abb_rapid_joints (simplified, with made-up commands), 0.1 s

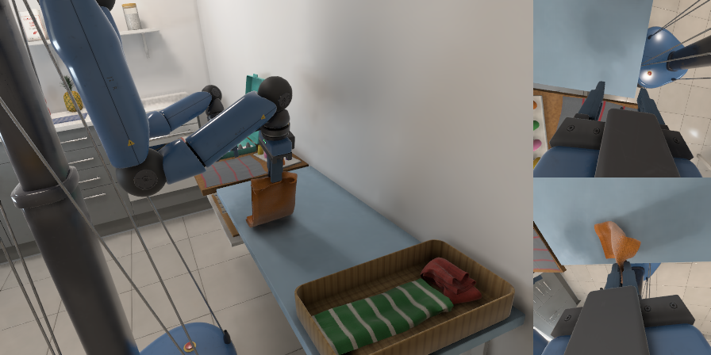R joints -6 -2 116 17 -112 13, 410 -122 187, 0 27 -96, 0 -96 -27, 8. L joints 27 -5 107 24 -112 -110, 369 267 128, 0 -42 -91, -100 0 0, 60. Torso joints 824. Base. Camera 144 -899 540, 27 88 -40, 93 -34 -11
T_ROB_R: MoveAbsJ [-5.7,-1.7,116.1,17.1,-111.9,12.6], v10, fine, tool0;
T_ROB_R: g_MoveTo 8.0;
T_ROB_L: MoveAbsJ [26.7,-5.1,106.8,24.0,-111.6,-109.9], v10, fine, tool0;
T_ROB_L: g_MoveTo 60.2;
Set_torso [823.7];
Set_base [0.0,0.0,0.0];

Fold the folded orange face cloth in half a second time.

T_ROB_R: MoveAbsJ [-5.7,-1.7,115.5,17.0,-111.3,12.3], v150, fine, tool0;
T_ROB_R: g_MoveTo 6.8;
T_ROB_L: MoveAbsJ [26.7,-5.3,106.2,23.8,-110.8,-110.3], v150, fine, tool0;
Set_torso [839.7];
Set_base [-0.1,0.1,0.0];
